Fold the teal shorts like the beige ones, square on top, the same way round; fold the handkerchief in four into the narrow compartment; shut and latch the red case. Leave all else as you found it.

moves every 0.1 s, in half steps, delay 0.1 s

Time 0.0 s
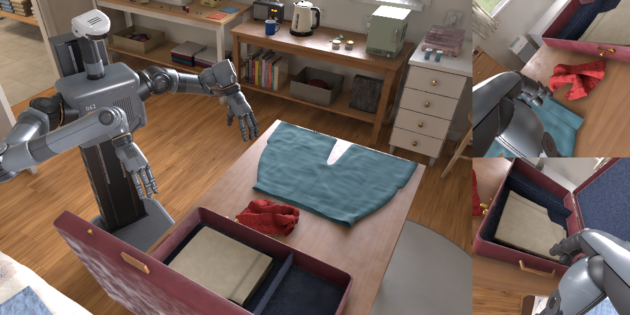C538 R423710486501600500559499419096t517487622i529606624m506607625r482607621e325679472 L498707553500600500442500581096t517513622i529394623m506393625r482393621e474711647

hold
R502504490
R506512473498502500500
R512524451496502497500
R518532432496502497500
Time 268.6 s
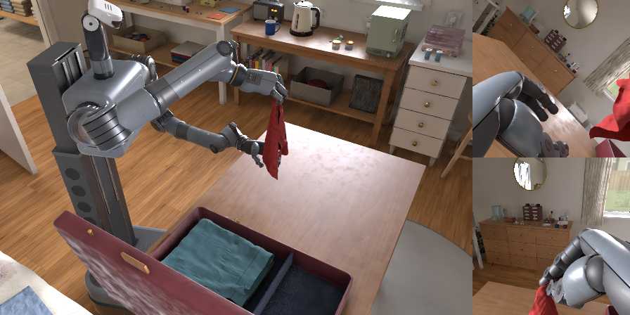C538 R531643509556574539576474440000t513545621i524548624m506553627r487548621e424626440 L526730531523512403403502477040t517481624i526425625m506425624r485425621e414737614

R500498502498516500500 L511508466492496500500
R500496502498510500500 L507506475494498501500
R498498502500506500500 L503502486
hold
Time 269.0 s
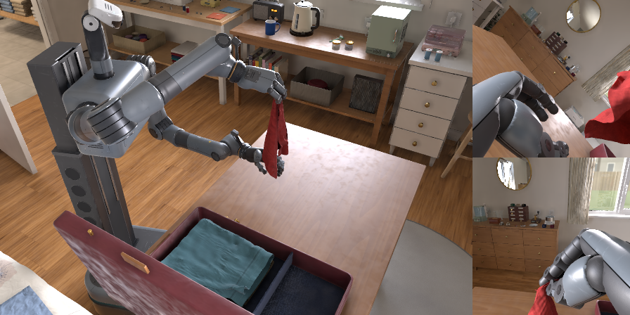C538 R531643509559574533570474434000t513545621i524548624m506553627r487548621e426624442 L528731525525507403403500475040t517481624i526425625m506425624r485425621e414738606

R500500500
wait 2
R500500500500496500500
R500500498500492500500
R500500498500488500500e489502492
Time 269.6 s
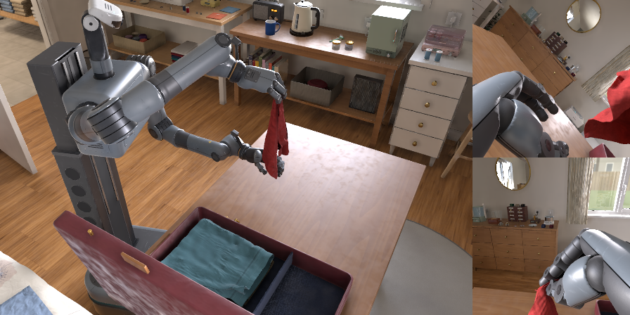C538 R531643509558574534571474435000t513545621i524548624m506553627r487548621e425625442 L528731525525507403403500475040t517481624i526425625m506425624r485425621e414738606

R500500498500484500500
R500498498500482500500
R500498498502482500500
R500500498502484500500
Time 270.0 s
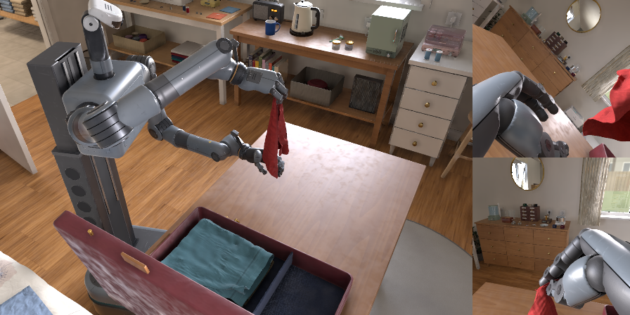C538 R531643509554574540578474443000t513546621i524548624m506553627r487548621e424626440 L528731525525507403403500475040t517481624i526425625m506425624r485425621e414738606

R500500498500484500500
R500500500500482500500
R500498500500482500500
R502500498500482500500
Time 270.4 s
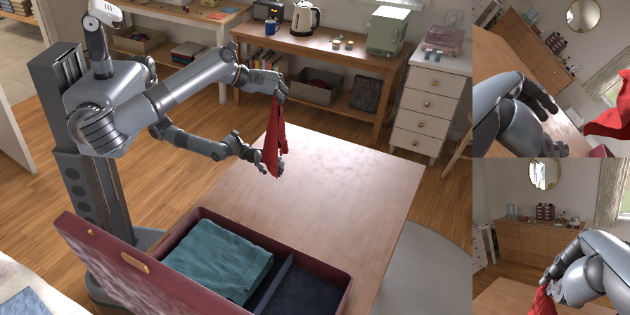C538 R531643509548574547585474455000t513546621i524548624m506553627r487548621e422629436 L528731525525507403403500475040t517481624i526425625m506425624r485425621e414738606

R502498498500482500500
R500500498500482500500
R500500498502482500500
R500500498502482500500
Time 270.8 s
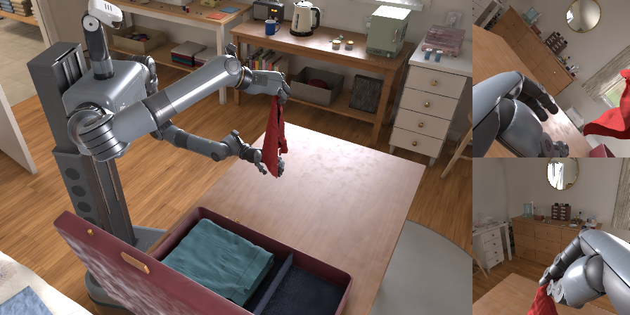C538 R531643509542574552590474465000t512546621i524548624m506553627r487548621e421631435 L528731525525507403403500475040t517481624i526425625m506425624r485425621e414738606

R502498500500482498500
R502500500500482498500
R500500500500482500500
R500500498500486500500
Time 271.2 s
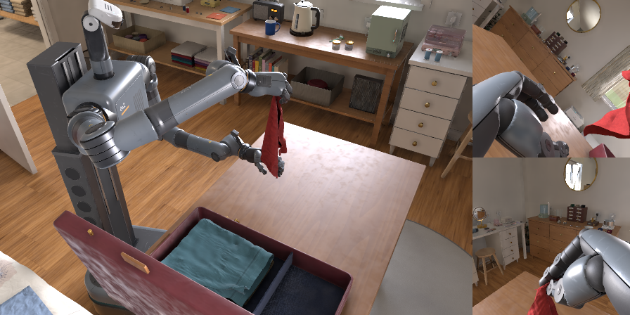C538 R531643509535574558594474477000t512546621i524548624m506553627r487548621e422635434 L528731525525507403403500475040t517481624i526425625m506425624r485425621e414738606

R500498498500490500500
hold
R500500502502498500500
R500500502
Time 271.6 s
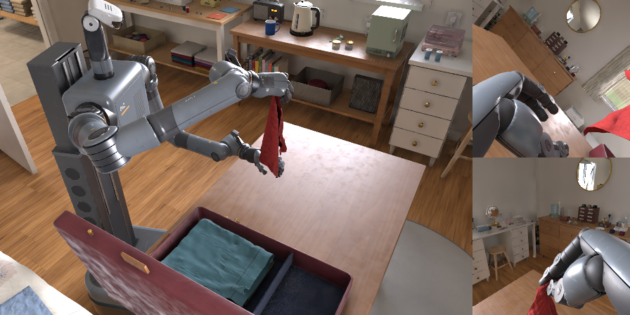C538 R531643508530574560595474484000t512546621i524548624m506553627r487548621e423638433 L528731525525507403403500475040t517481624i526425625m506425624r485425621e414738606

hold
hold
R500500500
hold
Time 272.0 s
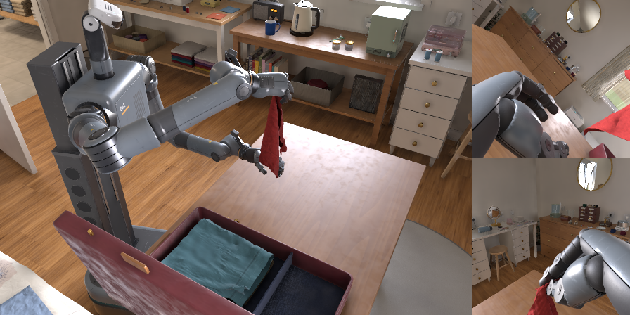C538 R531643508530574561595474484000t512546621i524548624m506553627r487548621e423638433 L528731525525507403403500475040t517481624i526425625m506425624r485425621e414738606

hold
hold
hold
hold
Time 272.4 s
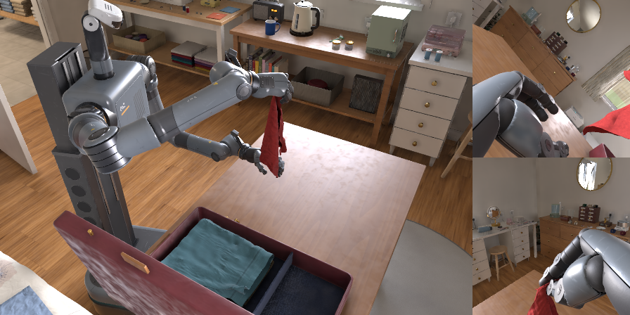C538 R531643508530574561595474484000t512546621i524548624m506553627r487548621e423638433 L528731525525507403403500475040t517481624i526425625m506425624r485425621e414738606

hold
hold
hold
L502500492
L502500482
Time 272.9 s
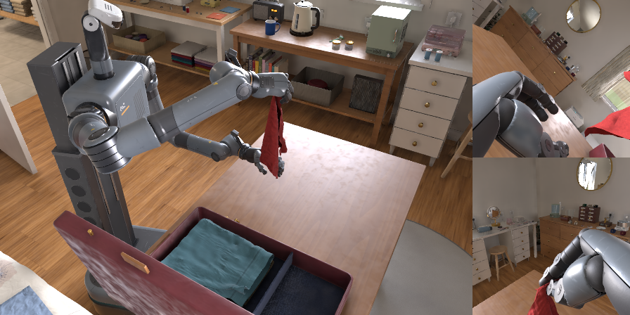C538 R531643509530574561595474484000t512546621i524548624m506553627r487548621e423638433 L528731524525507403403500475040t517481624i526425625m506425624r485425621e414738605

L503500474
L504500468
L504498468
L502498470
